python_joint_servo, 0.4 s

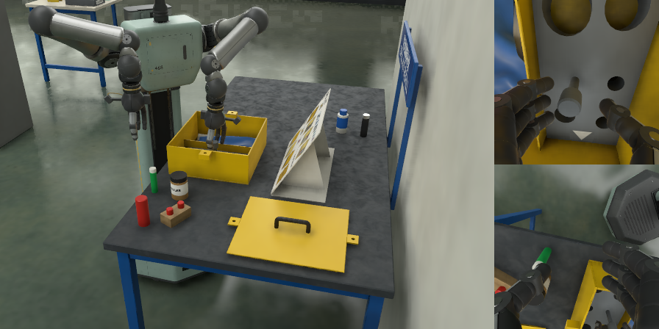R joints 138 46 -128 119 -75 27 1, 460 -268 202, -1 0 -100, -90 43 1, 60, tips 0 -40 145, 23 38 147, 0 38 147, -23 37 147. L joints 115 7 -120 92 -62 30 -49, 506 8 103, -12 -1 -99, 72 -69 -7, 56, tips 0 36 145, 23 -34 147, 0 -38 147, -23 -34 146. Torso joints 667. Base. Camera 1945 -672 912, -75 43 -49, 49 87 1
right.servo_j([2.407, 0.810, -2.236, 2.079, -1.305, 0.470, 0.014])
right.gripper.move(0.060)
right.move_thumb(0.000, -0.040, 0.145)
right.move_index(0.023, 0.038, 0.147)
right.move_middle(0.000, 0.038, 0.147)
right.move_ring(-0.023, 0.037, 0.147)
left.servo_j([2.008, 0.114, -2.099, 1.603, -1.079, 0.532, -0.856])
left.gripper.move(0.056)
left.move_thumb(0.000, 0.036, 0.145)
left.move_index(0.023, -0.034, 0.147)
left.move_middle(0.000, -0.038, 0.147)
left.move_ring(-0.023, -0.034, 0.146)
torso.move(0.667)
base.move(0.000, 0.000, 0.000)

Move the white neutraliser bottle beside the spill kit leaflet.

right.move_ring(-0.023, 0.038, 0.147)
left.servo_j([2.035, 0.119, -2.084, 1.608, -1.097, 0.557, -0.859])
left.gripper.move(0.052)
left.move_middle(0.000, -0.034, 0.147)
